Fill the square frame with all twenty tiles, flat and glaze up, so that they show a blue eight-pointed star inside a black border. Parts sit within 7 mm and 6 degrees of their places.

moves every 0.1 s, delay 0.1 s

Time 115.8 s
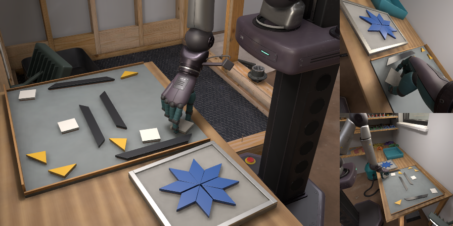C534 R504655463500600500448500415031t515514625i515578625m507543573r490540565l479539559e517516494

Rt500504499i500494499m500500499r500500499l500500499
Rm500500498r500500498l500500498
R501498501t501505499i501494499m500500497
R501494501m500500497r500500497l501500497
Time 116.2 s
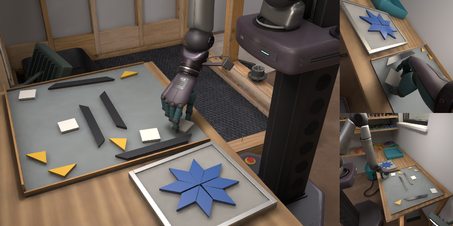C534 R504655463500600500448500415030t515515624i515576625m507543571r490540563l478539557e517516494

R501487500m500500497r500501497l501501498
R501480499500501501500t500505500
R503475494499503501500i500495500m500501498l500501499
R507473485499506501500
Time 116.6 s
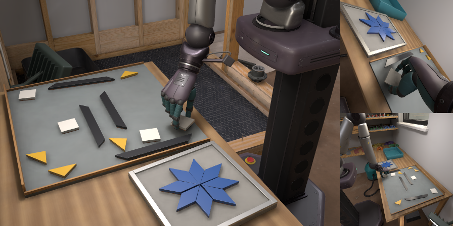C534 R504652463500600500447500415029t515515624i515576625m507543569r490541561l479540555e519513495

R512476473498510501500
R517481460497515502500
R521488451496518503500
R523494445496520504500
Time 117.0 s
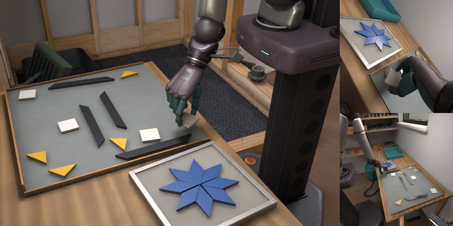C534 R508644452498600497436497423030t515515624i515575626m507544568r490541560l479541555e533507487

R523498445496521504500
R523501447496521504500
R521502453497519504500
R518503460498516504500
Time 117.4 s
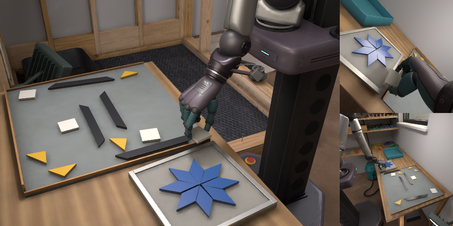C534 R514644437494600495423492437030t515515624i515575626m507544568r490541560l479541555e544508474

R515504469498513503500
R511505477498509502500
R508505485499506502500
R505503491499504501500
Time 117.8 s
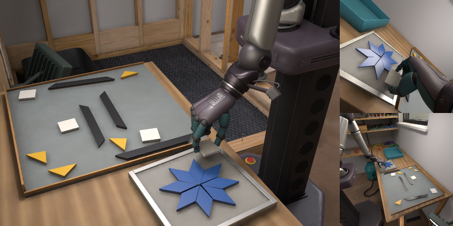C534 R519646426490599494415488449030t515515624i515575626m507544568r490541560l479541555e557512463

R503502496
hold
hold
hold
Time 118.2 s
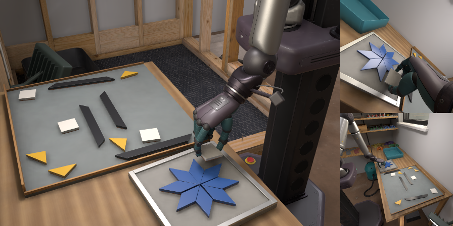C534 R519647425489599494414487451030t515515624i515575626m507544568r490541560l479541555e559513461

R500503501499500501500
R500506502498499502500
R501509502
R501511502
R501510501
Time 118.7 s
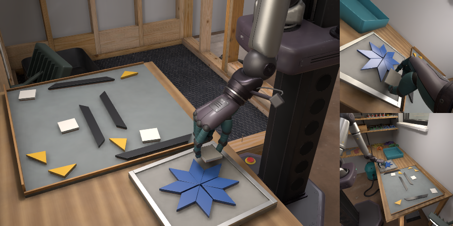C534 R519648425488599492414486450030t515515624i515575626m507544568r490541560l479541555e557515460

R500508500
R500505499
R499502499
R500501499
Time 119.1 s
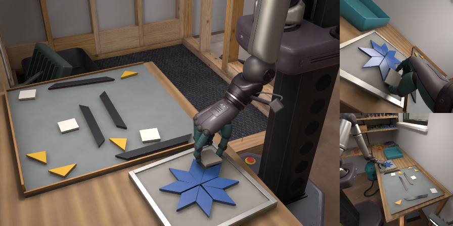C534 R519651424488599492415485450030t515515624i515575626m507544568r490541560l479541555e556518457

R500500499
hold
hold
R500499501
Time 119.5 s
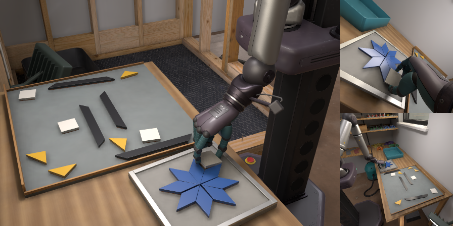C534 R519652424488599492415485450030t515515624i515575626m507544568r490541560l479541555e556518457

hold
hold
Rt499503500i500497500
Rt499500500i500499500
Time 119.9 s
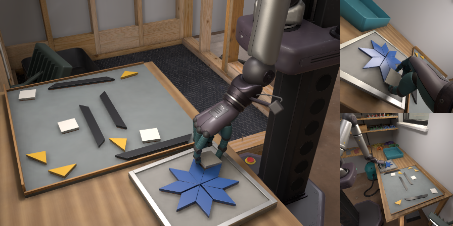C534 R519652424488599492415485450030t515515624i515575626m507544568r490541560l479541555e556518457

Rt500498500i500502500
Rt501496500i500504500
Rt501494500i500508500m500500502r500500501l500500501
Rt500497500m500500504r500499503l500500502
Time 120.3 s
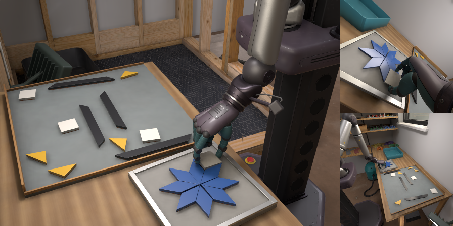C534 R519652424488599492415485450033t515513625i515577626m507544568r490541560l479541555e556518457

Ri500504500m500499505r500499504
Rr500499503l500500502
R500498501m500500503r500500502l500500502
R500496501r500500502
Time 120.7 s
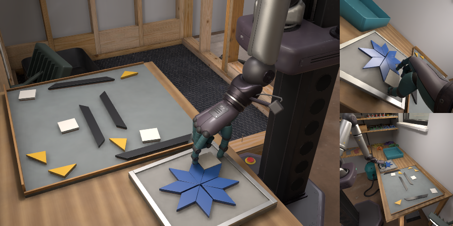C534 R519652424488599492415485450039t515510624i515584626m507543573r490540564l478540557e556518457

R500491502
R499487503l500499501
R494483507500502499500
R485482513501504498500
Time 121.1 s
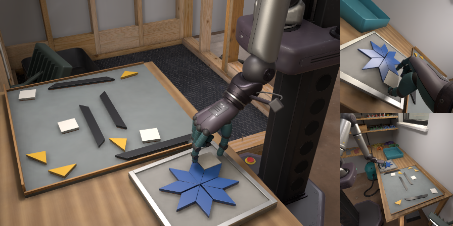C534 R519649424487599492415485450039t515510625i515584626m507544574r490540566l478540559e557515459

R473483521501506497500l501499501
R461487530502508496500
R452491538502511495500
R447496542503512495500
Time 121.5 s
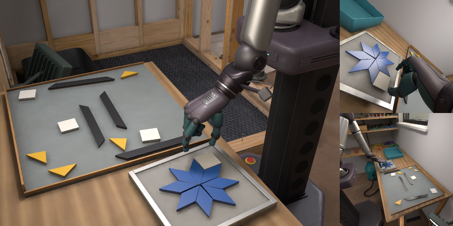C534 R512645429490599494412488455039t515510625i515584626m507544574r490540566l479539560e555512464

R446499543503512495500
R448502541503512495500
R454504537502510495500
R461506532502509496500
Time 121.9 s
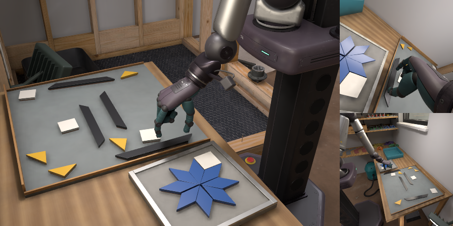C534 R496644441495600498406494466039t515510625i515584626m507544574r490540566l479539560e546511470

R469507526501507497500
R477507520501506498500
R484506514
R491505509500502499500
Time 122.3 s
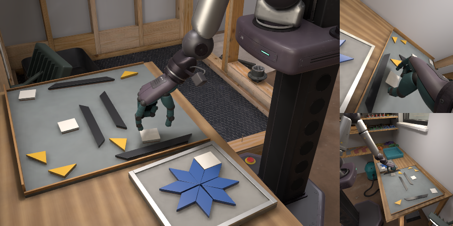C534 R485646450499600500403499474039t515510625i515584626m507544574r490540566l479539560e539512472

R495503505500501499500
hold
R499500502
hold
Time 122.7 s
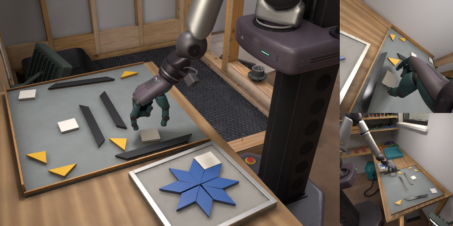C534 R482648452500600500403500476039t515510625i515584626m507544574r490540566l479539560e536513473

hold
hold
R501502501
R501506501
R501511501
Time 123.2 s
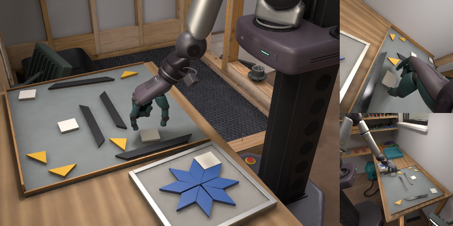C534 R482648452500600500403500476039t515510625i515584626m507544574r490540566l479539560e535514473

R501514501
R501516501
R500515501
R500512501
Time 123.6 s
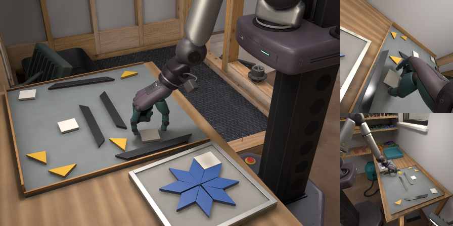C534 R482653452500600500403500476039t515510625i515584626m507544574r490540566l479539560e533516472

R500508501
hold
hold
hold
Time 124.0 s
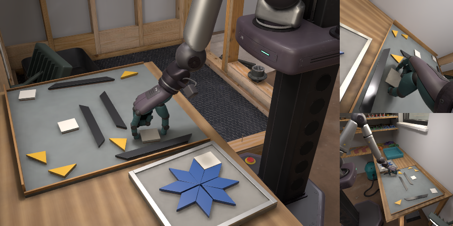C534 R482655452500600500403500476039t515510625i515584626m507544574r490540566l479539560e530519471

hold
Rt500511500i500489500
Rt500503500i500497500m500500499l500500499
Rt501505500i501496500m500500497r500500497l500500498
Rt500506499i501495499l501500497
R501497501m500500497r500500497
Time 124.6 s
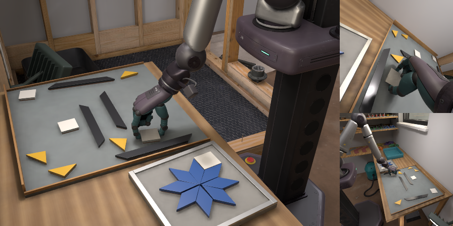C534 R482655452500600500403500476031t515515625i515579626m507544572r490540565l479539558e530519471

R501494501m500500497r500500497l500501498
R501487500m500500497l500501498
R501480499i500495500m500500497r500501498
R502476493500499500500l500501498
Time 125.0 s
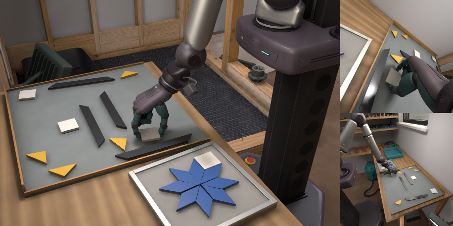C534 R482653452500600500403500476029t515517624i515578625m507544569r490540561l479540555e532517471

R503473483500497499500t501505500r500501499
R506476470501494497500
R509481455501491496500
R511487443501489496500
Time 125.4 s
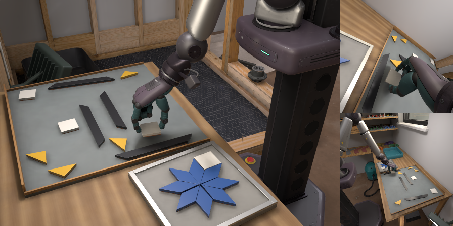C534 R483646446502600501404502473029t515517625i515577626m507544567r490541560l479541554e542513469

R513493437502488495500
R513497436502488495500
R513500439502489496500
R511502445501490497500
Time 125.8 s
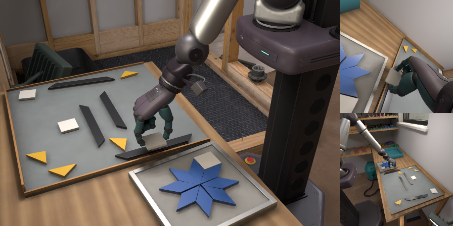C534 R487644429506600503408507462029t515517625i515577626m507544567r490541560l479541554e552516460

R510503453501491497500
R508504463501493497500
R506505473501495498500
R504505482500497499500
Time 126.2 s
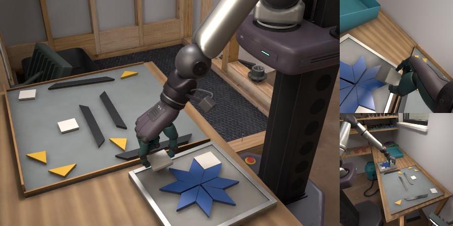C534 R490645412510599506413512453029t515517625i515577626m507544567r490541560l479541554e560524450

R502503490
R501502495
R501500498500499500500
hold
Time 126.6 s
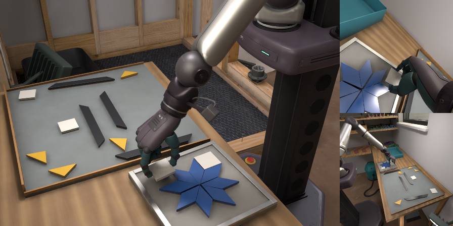C534 R491647408510599506414512451029t515517625i515578626m507544567r490541560l479541554e560526449

hold
Rt499504499i501495499
hold
hold
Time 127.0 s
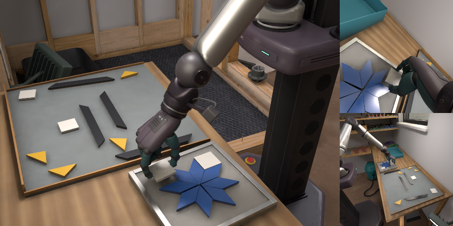C534 R491647408510599506414512451029t515517624i515577626m507544567r490541560l479541554e560526449

R500503502500499498500
R500506502500498497500
R500509502
R500510501
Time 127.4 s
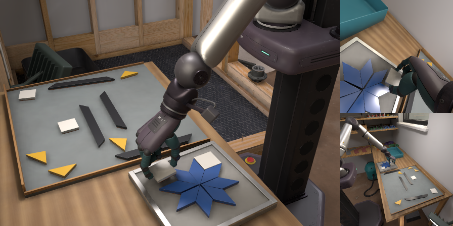C534 R491648408512599507414514450029t514516624i515577625m507544567r490541560l479541554e559526449

R501509500
R501508500t501505500
R502505501
R503503501
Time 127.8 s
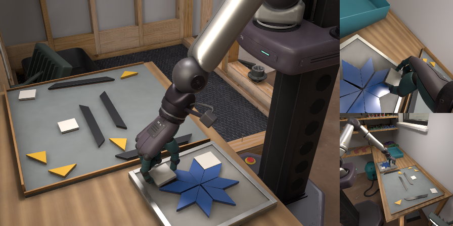C534 R491651408513599507415515449029t515516624i515577625m507544567r490541560l479541554e556528449

hold
hold
R502499500
hold
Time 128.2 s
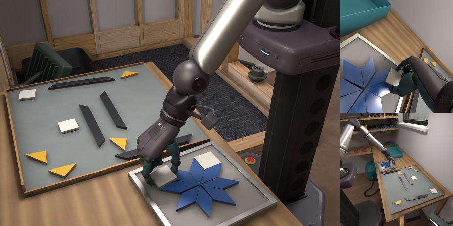C534 R492652408513599507415515449029t515516624i515577625m507544567r490541560l479541554e556528449

hold
hold
hold
Rt501503500i500498500
Rt500501500i500500501
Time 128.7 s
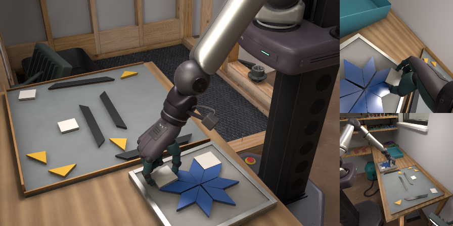C534 R492652408513599507415515449029t515516624i515577625m507544567r490541560l479541554e556528449

Rt500498500i500502500
Rt500495500i500504500
Rt500493500i500505499m500500502r500500502l500500501
Rt500495500m500500504r500499503l500498503
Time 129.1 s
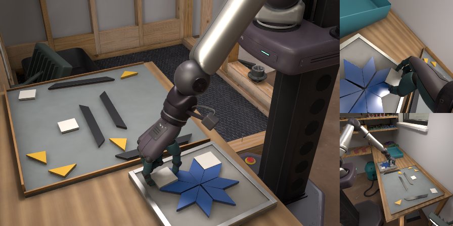C534 R492652408513599507415515449032t515515625i515579626m507544567r490541560l479541554e556528449

Ri500502500m500500505r500499504l500499504
Rm500500504l500499504
R500498502m500500503r500500502l500500502
R500495502r500500502l501500502
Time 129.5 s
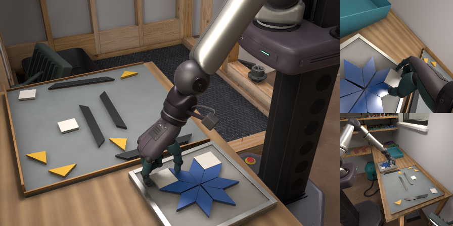C534 R492652408513599507415515449039t515510625i515584625m507544572r490540564l478539558e556528449

R500491502
R499486502
R494483506
R487482513500501501500
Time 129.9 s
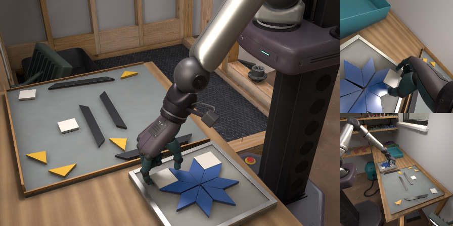C534 R492649408513599507415515449039t515510625i515583625m507544574r491540566l479539560e557526450

R476483522
R465487531499501502500
R457491538499501502500
R451495542498501503500
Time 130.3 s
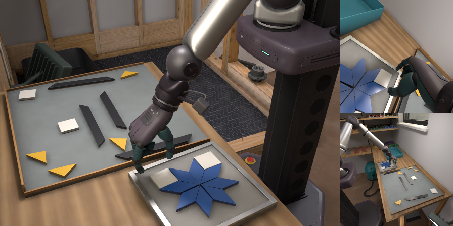C534 R484644414512599506414513450039t515510625i515583625m507544574r491540566l479539560e549522456

R448497544498502503500
R447498545498502504500
R447498546
R447499546498501503500
